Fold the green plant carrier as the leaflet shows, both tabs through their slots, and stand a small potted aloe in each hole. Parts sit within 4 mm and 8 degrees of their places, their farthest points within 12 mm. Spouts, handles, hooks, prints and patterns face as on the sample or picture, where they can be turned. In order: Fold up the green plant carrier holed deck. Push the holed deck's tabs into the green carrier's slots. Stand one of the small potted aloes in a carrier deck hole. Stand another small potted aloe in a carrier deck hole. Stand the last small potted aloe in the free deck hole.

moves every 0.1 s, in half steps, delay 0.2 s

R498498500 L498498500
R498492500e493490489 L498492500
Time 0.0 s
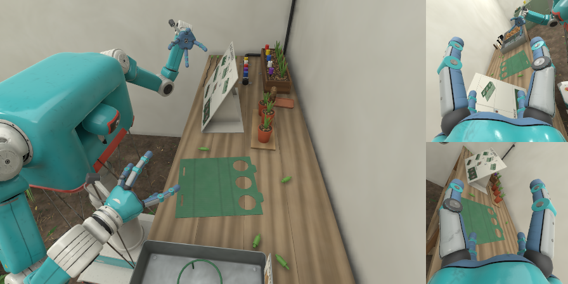C541 R462612346547507588588501452126t500427623i572500623m500572623r428500623e387661305 L474586496517507402402487482126t500573623i573500623m500427623r427500623e432643530

R498480500e483470471 L498480500e498482500
R498464500e478448464 L498464500e498466500
R498452500e482436464 L498452500e500456502
R500446500e487434465 L500446500e502450504
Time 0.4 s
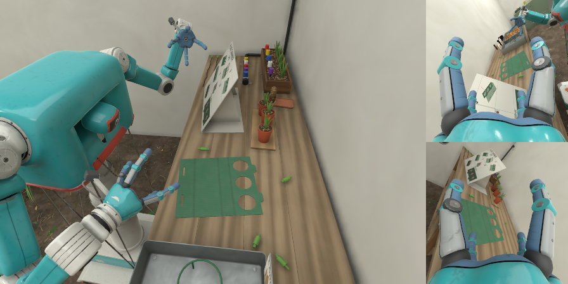C541 R462609347547507588588501453126t500427623i572500623m500572623r428500623e385658302 L474583496517507402402487482126t500573623i573500623m500427623r427500623e432641531

R500450500e490440475 L500450500e500454502
R500452500e490442479 L500452500e498456502
R498458500e488448483 L498458500e496460500
R498460500e489448485 L498460500e496462500
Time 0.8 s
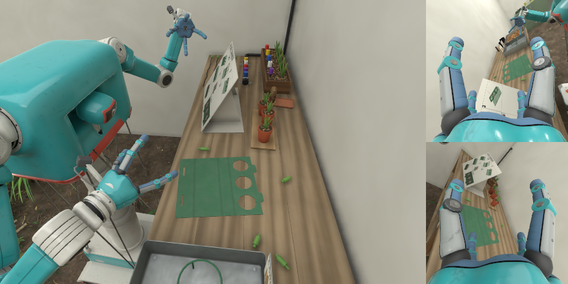C541 R462598347547507588588501453126t500427623i572500623m500572623r428500623e383644294 L474572496517507402402487482126t500573623i573500623m500427623r427500623e433631531

R500464500e487450487 L500466500e494466497
R500476500e483456490 L500476500e491474495
Re487476491
hold
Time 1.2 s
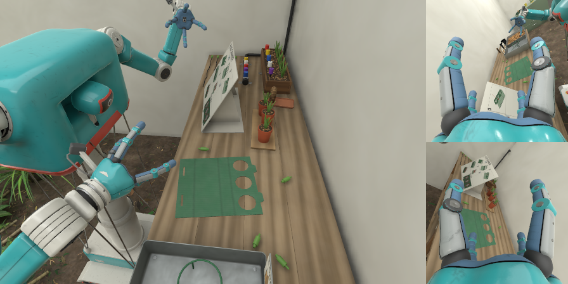C541 R462590347547507588588501453126t500427623i572500623m500572623r428500623e380632291 L474564496517507402402487482126t500573623i573500623m500427623r427500623e432622531

hold
hold
hold
B500500497
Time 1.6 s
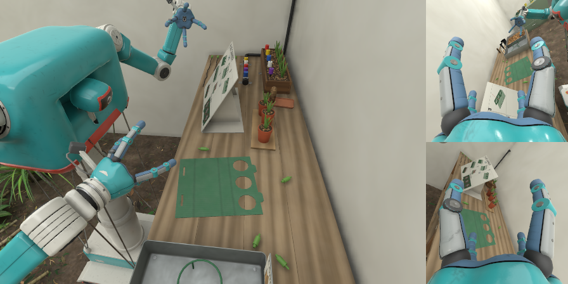C541 R462590347547507588588501453126t500427623i572500623m500572623r428500623e379629290 L474564496517507402402487482126t500573623i573500623m500427623r427500623e431621531

B498500486
B496500467
R494496499 B495500450
L500496498 B495498441
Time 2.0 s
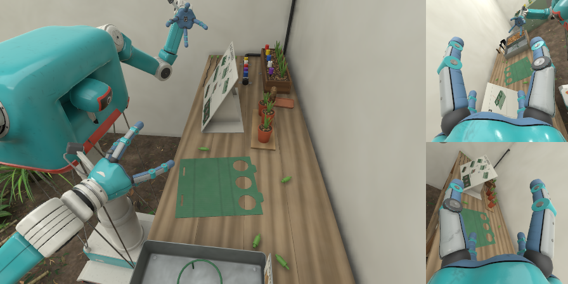C541 R460590345549507587587501450126t500427623i572500623m500572623r428500623e377629290 L476564494514507401402487485126t500573623i573500623m500427623r427500623e432621531

B494498439
B495497443
B496495457
B498494476
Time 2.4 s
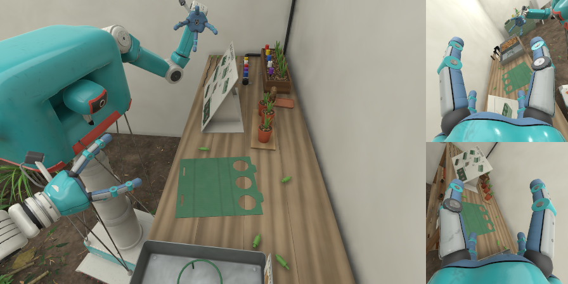C541 R446590335562507578578501437126t500427623i572500623m500572623r428500623e357629293 L485564479499507400401487500126t500573623i573500623m500427623r427500623e448621523

L500498500
R501498502 L497498503
hold
hold
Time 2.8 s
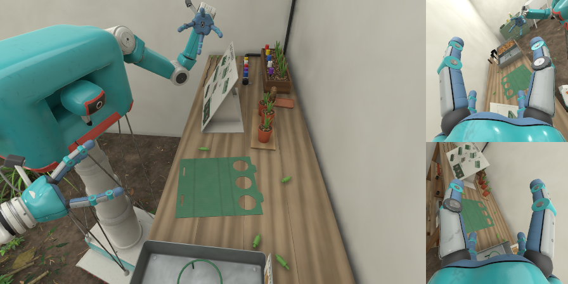C541 R441590331567507574574501433126t500427623i572500623m500572623r428500623e347629296 L489564474493507401401487506126t500573623i573500623m500427623r427500623e455621518

hold
hold
hold
hold
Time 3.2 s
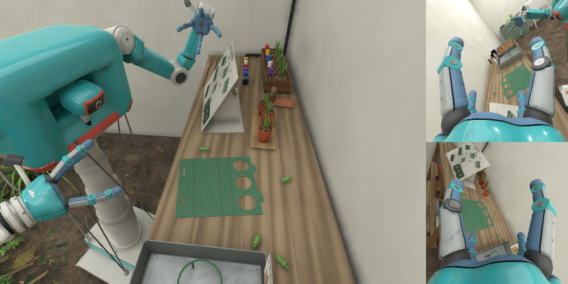C541 R441590332567507574574501433126t500427623i572500623m500572623r428500623e346629296 L488564474493507401401487506126t500573623i573500623m500427623r427500623e455621518

hold
B500500500
Li502500499r498500499
Li509500496r491500496
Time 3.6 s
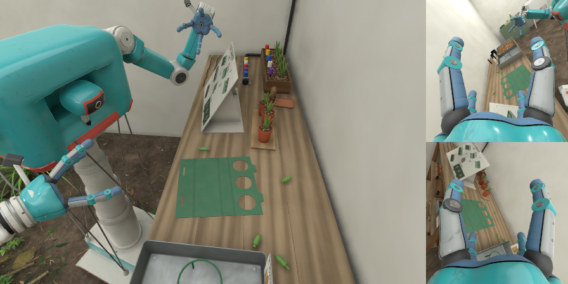C541 R440590332567507574574501433126t500427623i572500623m500572623r428500623e346629296 L488564474493507401401487506126t500573623i573500623m500427623r427500623e455621518

Li514500492r486500492
Li516500491r484500491
Li513500491r487500491
Li512500491r488500491
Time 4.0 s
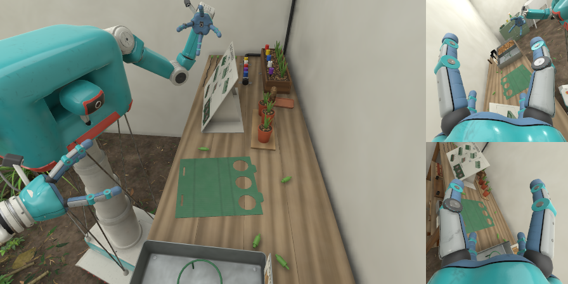C541 R440590332567507574574501433126t500427623i572500623m500572623r428500623e346629296 L488564474493507401401487506126t500573623i582500619m500427623r418500619e455621518

hold
hold
R505506507494502502500t500502500i499500500m500499500r501500500 L502504493506500504500t500498500m500502500
R512514517487506505500t500510500i490500500m500490500r510500500 L507514483510498509500t500490500m500510500
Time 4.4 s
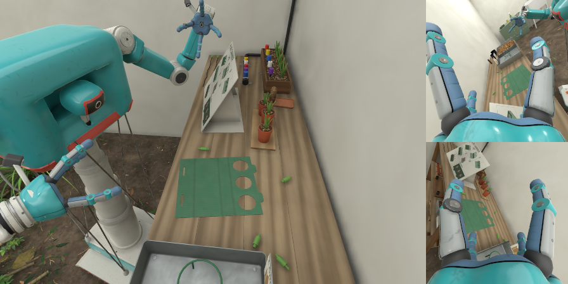C541 R440590332567507574574501433126t500427623i572500623m500572623r428500623e346629296 L488564474493507401401487506126t500573623i595500609m500427623r405500609e455621518

R524526527477510508500t500512500i488500500m500488500r512500500 L514524468519496517500t500488500m500512500
R534540537470514511500t500511500i489500500m500489500r511500500 L519536453528494524500t500489500m500511500
R544552546460516514500t500508499i490500499m500490499r510500499 L526546440534492530500t500492500m500511500
R548558553455518518500t500506500i489500500m500489500r511500500e567486485 L530552434537488534500t500494500m500511500
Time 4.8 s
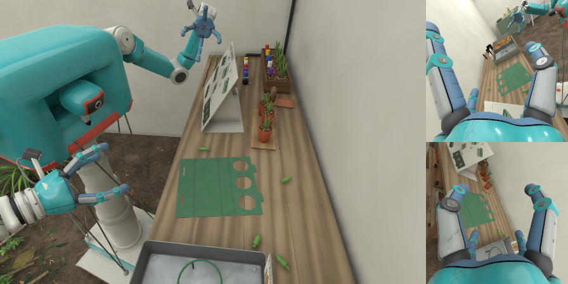C541 R444595336570519569570496429111t500438624i562500624m500562624r438500624e347627294 L490568469493518402403477503112t500562624i596500608m500438624r404500608e455620519

R552560556453518518500t500505500i489500500m500489500r511500500e592496502 L531554432539486533500t500495500m500511500
R553560555452518519500t500505500i488500500m500488500r512500500e607500515 L530556430541484532500t500495500m500511500
R553560554452518519500t500506500i489500500m500489500r511500500 L530556430539480533500t500494500m500511498
R553560555452516521500t500507500i489500500m500489500r511500500 L530556430538478531500t500493500m500511495
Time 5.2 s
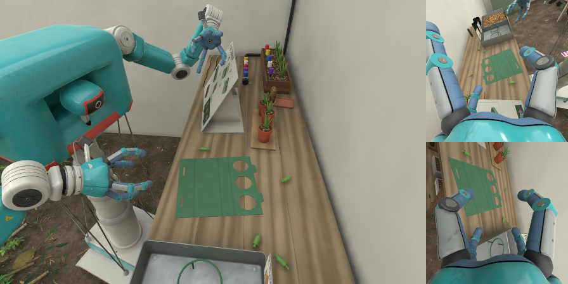C541 R455609347573547549563480425092t500445623i550500623m500550623r450500623e361624291 L496581454494543410412456485092t500555624i596500608m500450623r404500608e458615521

R552560556453514523500t500508500i488500500m500488500r512500500 L532556429540476528500t500492500m500512491e547468471
R548562553455512522500t500509500i488500500m500488500r512500500 L532556427541472526500t500492499m500513490e553470458
R541564543464510517500t500509500i488500500m500488500r512500500 L530556428538470525500t500492497m500511492
R532566531475506513500t500512500i487500500m500487500r513500500 L528554429538470523500t500491494m500506496
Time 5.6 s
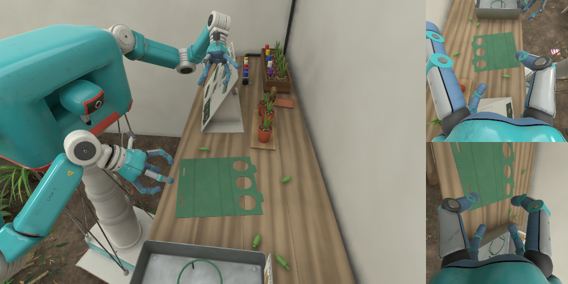C541 R467623359568571519559463428070t500454623i538500624m500538624r462500624e387623300 L504595439495567426428446456069t500546624i596500608m500464617r404500608e467607518

R524570519484504510500t500512500i487500500m500487500r513500500 L530554428539468520500t500490491
R516572509493502505500t500512500i489500500m500489500r511500500 L529556426538466518500t500489490m500503499
R512566504t500513499i494500499m500494499r506500499 L529558426538464516500t500490493
R507556502t500513499i496500499m500496499r504500499e484512503 L527556427539462514500t500493498m500503499
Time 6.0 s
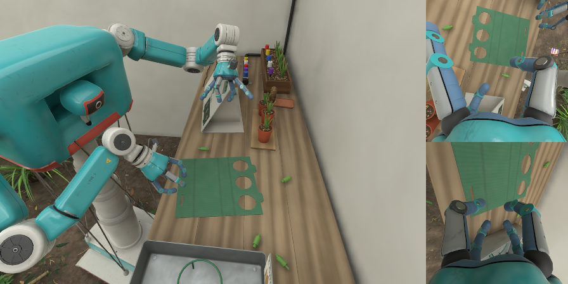C541 R474639364561579503559457432043t500467623i524500624m500524624r476500624e399623310 L511608424497586449451454426049t500534616i596500608m500472612r404500608e478601505

R504540501t500504498i492500497m500492497r508500497 L528554429537462510500t500498502i497500503m500512495r503500503e530468405
R502524499t500509495i481500491m500481491r519500491 L530556428537462508500t500504501i499500500m500501500r501500500
R501510502t500502500i499500500m500499500r501500500 L531560432535462504500t500501499
Rt500508498i492500496m500492496r508500496 L527560438533466503500t500497498i501500499r499500499
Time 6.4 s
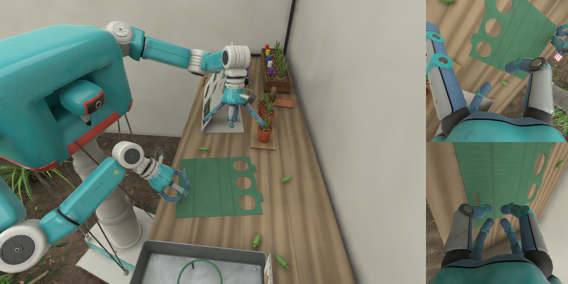C541 R476650364561579503559457432023t500479622i516500622m500516622r484500622e396626311 L517621408499597475479475405035t500527613i596500609m500479609r404500609e486595485

Rt500496503i509500504m500509504r491500504 L521562452523474500500i502500498r498500498
Rt500499501i501500501m500501501r499500501 L516566467516482498500i502500498r498500498
Rt500505498i493500496m500493496r507500496 L513570483510490499500i503500497r497500497
Rt500500501i502500501m500502501r498500501 L511570494504496499500
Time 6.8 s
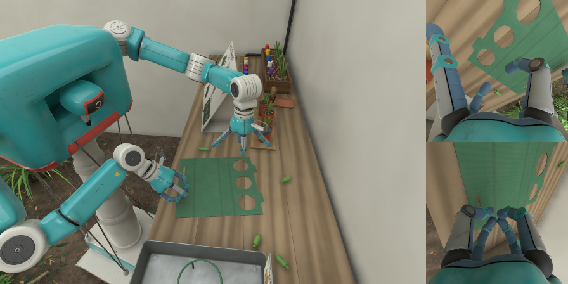C541 R476652364561579503559457432015t500483621i511500620m500511620r489500620e395626312 L523636396500600497501497400037t500525611i594500611m500475611r406500611e487591462

Rt500499502i507500503m500507503r493500503 L508564499500498500500i503500497r497500497
Rm500509504 L504554501
L503538501i503500497r497500497
L501524502
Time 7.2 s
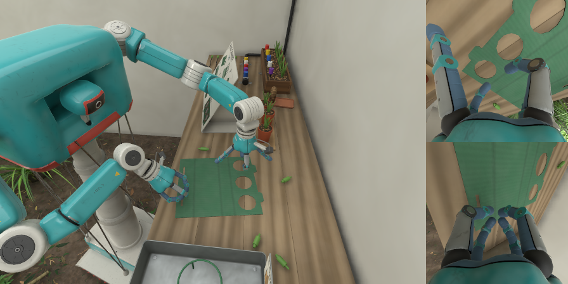C541 R476651364561579503559457432018t500483623i514500622m500514622r486500622e395626312 L525651395500600500505500400036t500525611i593500611m500475611r407500611e484595455

Ri501500500r499500500 L500510500
hold
hold
hold
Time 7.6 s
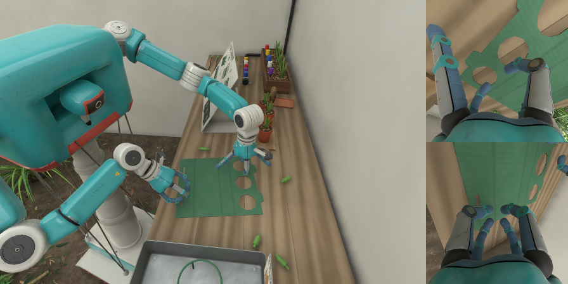C541 R476651364562579503559457432022t500482624i518500623m500517623r482500623e395626312 L526656395500600500505500400036t500525611i593500612m500475611r407500612e483597453

L499496503
hold
R496496501
R496494501
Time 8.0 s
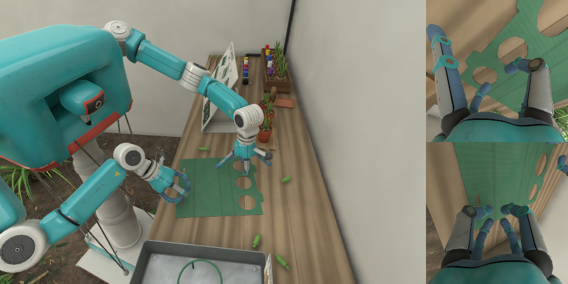C541 R476651364561579503559457432022t500482624i518500623m500517623r482500623e395626312 L526656395500600500505500400036t500525611i593500612m500475611r407500612e483597453

hold
hold
hold
R498508501 L498504501
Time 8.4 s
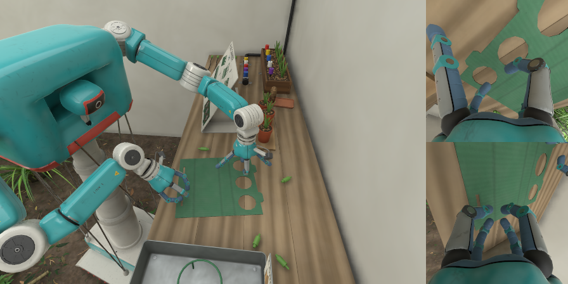C541 R476651365562579503559457432022t500482624i518500623m500517623r482500623e395626312 L526656395500600500505500400036t500525611i593500612m500475611r407500612e483597454

R498518501 L496512501
R497526499500502500500 L495522504
R497530499 L495526504
R497526499 L495526504
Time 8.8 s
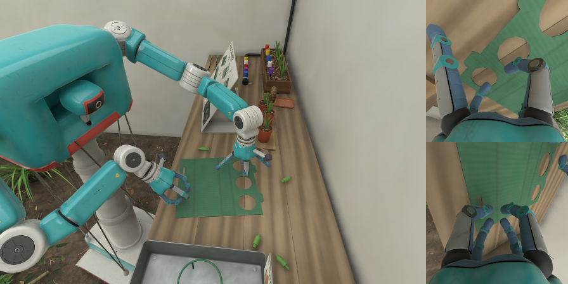C541 R476654364561579503559457432022t500482624i518500623m500517623r482500623e394627312 L525658395500600500505500400036t500525611i593500612m500475611r407500612e482597453

R498520501 L496522501
R498514501 L498516501
R498512501498500501500 L498512501
R497510499 L500508500
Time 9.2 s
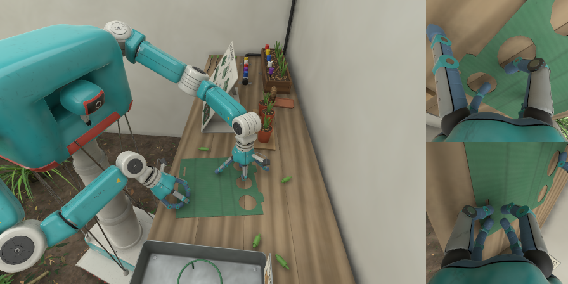C541 R476659364562579503558457431020t500484623i518500623m500517623r483500623e392629313 L525664396500600500505500400036t500525611i593500612m500475611r407500612e481600453

Rt500497501 L500506500
Rr498500501 Lr495500496
Rt500496502
Rt500495502r497500502 L500500500
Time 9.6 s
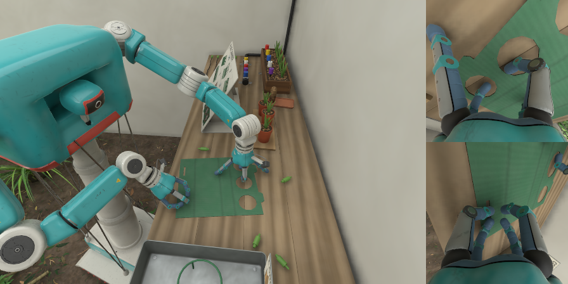C541 R476659365562579503558456432019t500485622i518500623m500517623r484500622e392629313 L525666396500600500505500400036t500525611i593500612m500475611r406500611e481600452

Li502500498r496500496
Rt500494503r496500502 Lt500496500i504500496m500504501r499500499
Rt500493503 L500500500t500488500m500511501
L500502500m500511500
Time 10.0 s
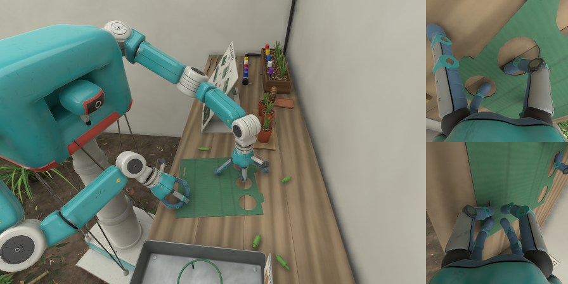C541 R476659365562579502558456432019t500485622i518500623m500517623r484500622e392629313 L525666396500600500505500400036t500525611i592500612m500475611r404500609e481600452

Rt500492503r495500502 Lt500499499i503500497m500502499
Rr495500503 Lt500501497i501500499m500502497r502500501
Rt500491503 Li499500500r503500503
Rt500491504r494500503 L501502502t500497499i499500501m500504498r504500504
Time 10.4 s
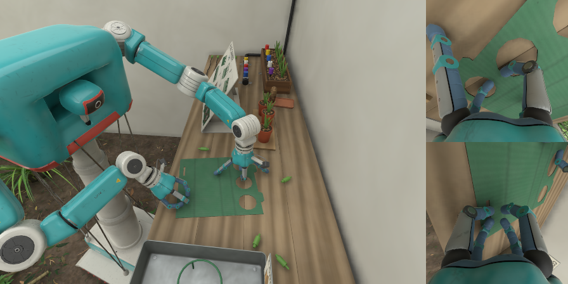C541 R476659365562578503558456432019t500485622i518500623m500517623r484500622e392629313 L525666396500600500505500400021t500517611i593500612m500483611r404500609e481600452

Rt500490504 Lt500496500i498500502m500505499r505500504
Rr493500503 Lt500496499i496500503m500505498r507500505
R499510498t500489504 L501504502t500495498i495500504m500507497r508500506
Li494500504m500508496r508500506
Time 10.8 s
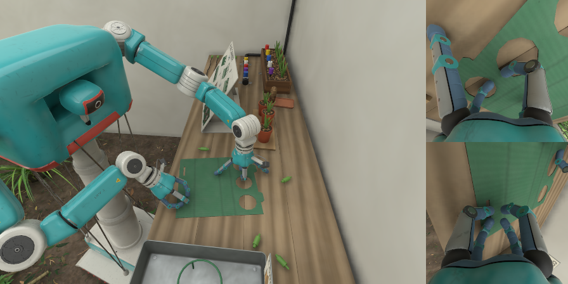C541 R475659365562578502558456432019t500485622i518500623m500517623r484500623e392629313 L525666396500600500505500400021t500517610i592500612m500483610r406500610e481600452

Rt500488504r492500503
Lt500494497i494500504r508500506
Rt500487504
Rr491500503
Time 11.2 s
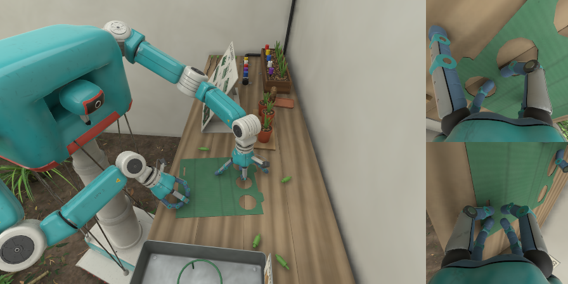C541 R475659365562578502558456432019t500485622i518500623m500517623r484500623e392629313 L525665396499600500505500400020t500517611i591500613m500484610r408500612e481600452

Rt500486504
hold
Rt500486504r490500503 L501504502
Rt500486504 L499502503501500497500
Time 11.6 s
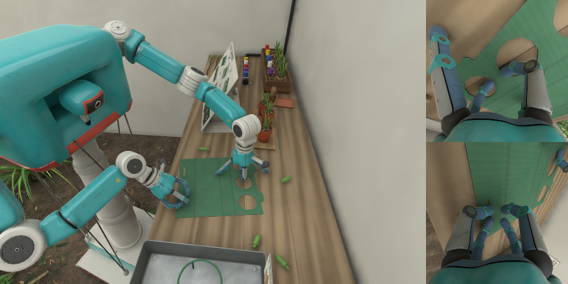C541 R476659364562578502558456432020t500484622i518500623m500517623r484500623e392629313 L525665396499600500505500400020t500517611i591500613m500483611r408500612e481600452

Rt500485504 L499496503
L499488503501500497500i494500504
Rr490500503 L498478501501500496500
Rt500485505 L496468501502500493500i494500503
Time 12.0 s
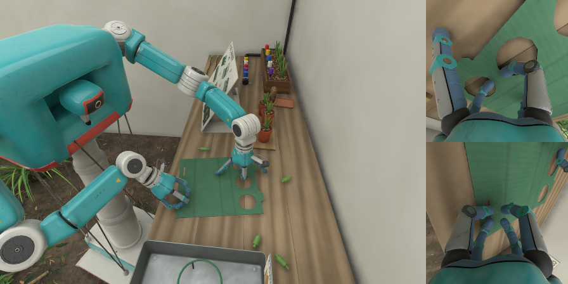C541 R476659364562578502558456432020t500483622i518500623m500517623r483500623e392629313 L524665396500600500505500400020t500517611i587500615m500483611r411500615e481600452

L494460500502500493500i494500503
Rt500485505 L492456501500500494500i494500503
Rt500485505 L489454500500500494500i494500503
L485452499500500494500
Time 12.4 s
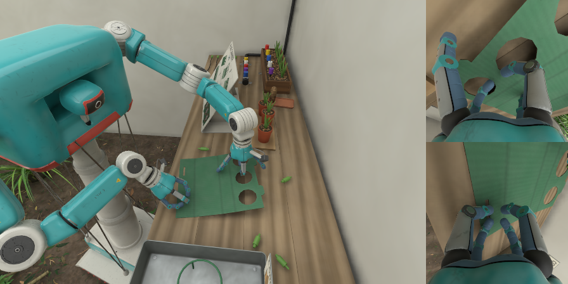C541 R476659364562578502558456432021t500483622i518500623m500517623r482500623e392629313 L524658396504600501505501400020t500517611i580500619m500483611r418500619e482599456

Rr490500504 L480450498501500491500
L478450499501500491500
L476452498500500494500
L474456499500500494500
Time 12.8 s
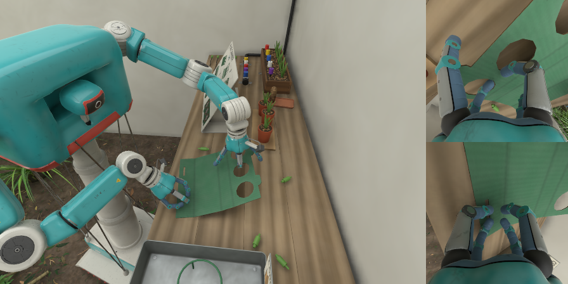C541 R476659364562578503558456432021t500483623i518500623m500517623r482500623e392629313 L520648396511599501505500400020t500517611i576500622m500483611r418500619e484597461

L474460499500500494500
L478466499500500494500
Rr490500503 L485476499501500496500
Rt500486504 L491486499
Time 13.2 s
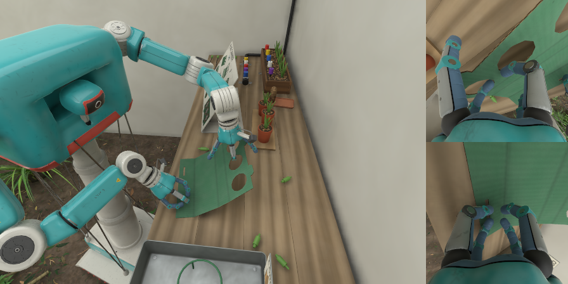C541 R476659364562578502558456432021t500483623i518500623m500517623r482500623e392629313 L515639395516599501505500400020t500517611i576500622m500484611r418500619e486595464

L498492501
L500496500
hold
L502500499t500496497m500506496r498500499
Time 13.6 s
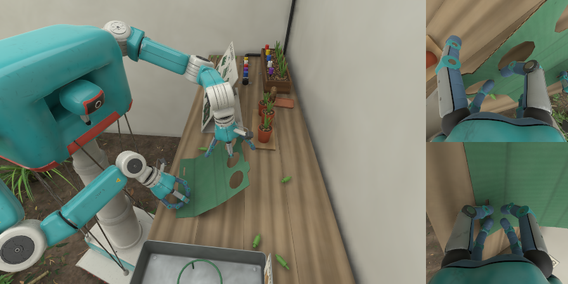C541 R476659364562578502558456432021t500483623i518500623m500517623r482500623e392629313 L514637395517599501505500400020t500517611i576500622m500484611r418500619e486594464

R497514499 L509510501501500502500t500499499m500502499r499500500
L518522502499500504500t500501500m500499500
R497516499t500487504 L527538503499500509500t500502500m500498500
L531552504500500511500t500505500i503500499m500495500r498500499
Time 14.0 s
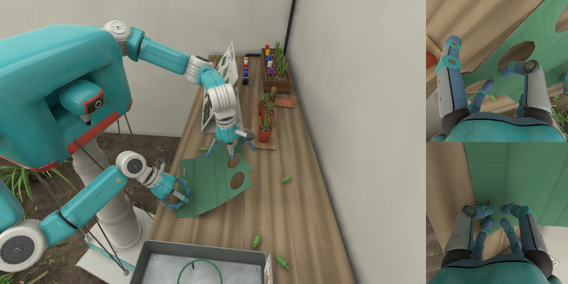C541 R476659364562578502558456432021t500483623i518500623m500517623r482500623e392629313 L515638395516599501505500400020t500517611i576500622m500484611r418500619e486594464

L530558502500500513500t500509500i511500494m500491500r493500495
L528556501499500515500i512500493r492500494
L519548500499500515500i514500491r495500496
L511540500498500513500i511500492m500497501r491500492
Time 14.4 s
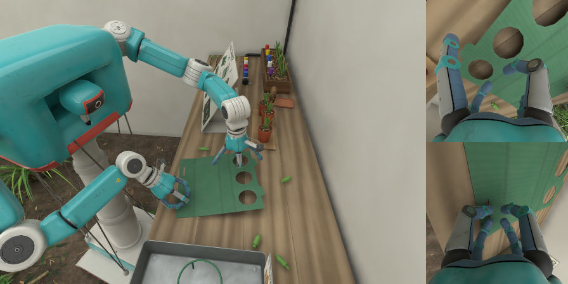C541 R476659364562578502558456432021t500483623i518500623m500517623r482500623e392629313 L521650396507600501505501400032t500523611i581500619m500478611r414500617e485596461

L506528500499500509500i509500494
L504518501499500504500
L503508501499500503500r494500495
Li501500499
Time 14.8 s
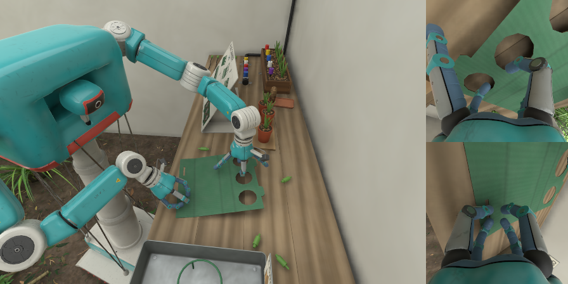C541 R476659364562578502558456432021t500483623i518500623m500517623r482500623e392629313 L523658396498600500505500400039t500527611i595500610m500474611r410500614e483597455

Rt500488503 Li502500498r495500496
Lr497500497
L500498500r497500497
Rt500488504
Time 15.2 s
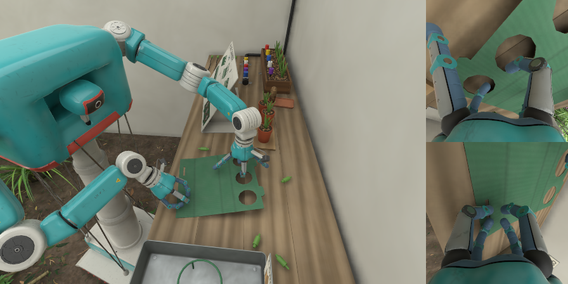C541 R476659364562578502558456432021t500483623i518500623m500517623r482500623e392629313 L523659396497600500505500400039t500527611i595500610m500474611r406500610e483598455

Lr499500499
L500496500
hold
hold
hold
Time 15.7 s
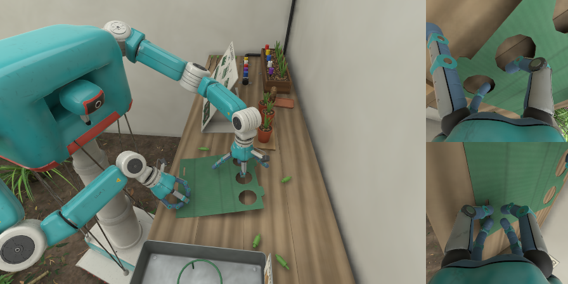C541 R476659364562578502558456432021t500483622i518500623m500517623r482500623e392629313 L523659396497600500505500400039t500527611i595500610m500474611r404500608e483598455

L502504499t500495500m500505500
Rr489500504 L504510499501500502500
L506516498t500495500m500505500
L508518499501500502500t500496500m500505500
L506514500m500505500
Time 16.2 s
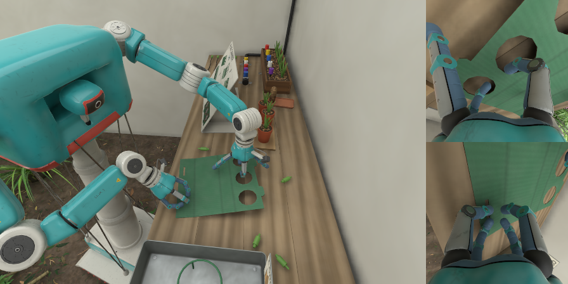C541 R476659364562578502558456432021t500483622i518500623m500517623r482500623e392629313 L523660396497600500505500400033t500523611i595500610m500477612r404500608e482598454

Rt500489504 L504506499t500497500m500505500
Rt500489505 Lt500497500m500506500
Lt500496500m500506500
Lt500496500m500506500
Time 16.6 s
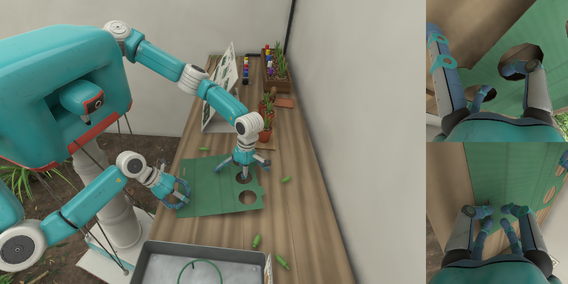C541 R476659364562578502558456432021t500483622i518500623m500517623r482500623e392629313 L525663396496600500505501400024t500519611i595500610m500482612r404500608e481598451

Lt500496500m500506500
L498494501t500495500m500506500
L496488499501500497500t500495500m500506499
L494474500499500492500t500495500m500506499
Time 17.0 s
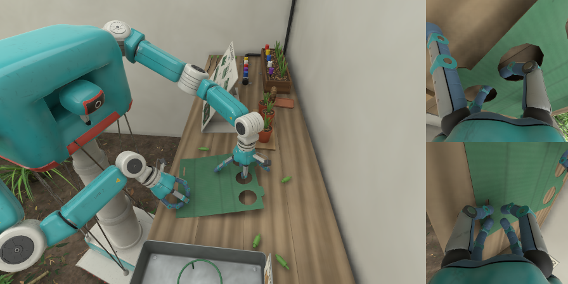C541 R476659364562578503558456432021t500483623i518500623m500517623r482500623e392629313 L525663396496600500505500400013t500515611i595500610m500488612r404500608e481598451

Rt500489503 L491460499500500487500t500495500m500506499
L487452500502500487500t500495500e509500533
L483448500501500485500t500495500e508500529
L477444500500500483500t500498499i501500499m500503498
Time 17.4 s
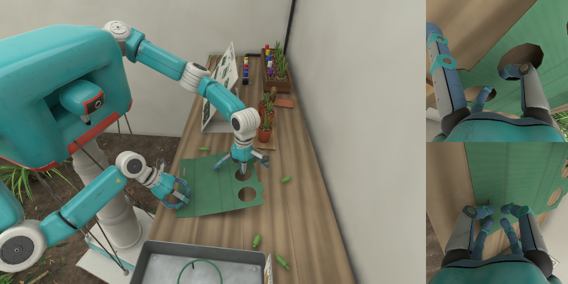C541 R476659364562578503558456432021t500483623i518500623m500517623r482500623e392629313 L524658396502600500505500400001t500509611i595500610m500495611r404500608e483597456

L472442499502500480500t500494495i499500500m500509493r503500503
L463442498503500478500t500491492i497500503m500515488r505500504
L456440496502500476500t500489491i495500504m500516486r505500504
L448444497500500477500i495500504r505500504
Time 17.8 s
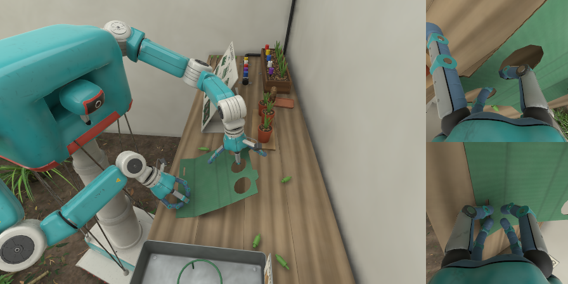C541 R476659364562578502558456432021t500483623i518500623m500517623r482500623e392629313 L519646396515599501505500400000t500506612i594500611m500496611r404500609e485597463

L444446496500500477500i495500504r505500504e508482506
L439452496502500476500i495500503r505500504e513466500
L433458496502500476500r506500504e514452491
L431466497502500476500i498500501r506500504e511448483
